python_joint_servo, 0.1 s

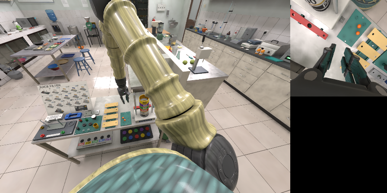R joints 130 1 -10 106 15 -25 -10, 708 -321 150, -1 0 -100, 19 98 -1, 28. Torso joints 710. Base. Head -41 44. Camera 113 -54 803, 55 -47 -69, -65 -76 0
arm.servo_j([2.266, 0.025, -0.174, 1.857, 0.267, -0.442, -0.180])
arm.gripper.move(0.028)
torso.move(0.710)
base.move(0.000, 0.000, 0.000)
head.move(-0.710, 0.768)

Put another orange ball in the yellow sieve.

arm.servo_j([2.224, 0.015, -0.114, 1.898, 0.248, -0.348, -0.208])
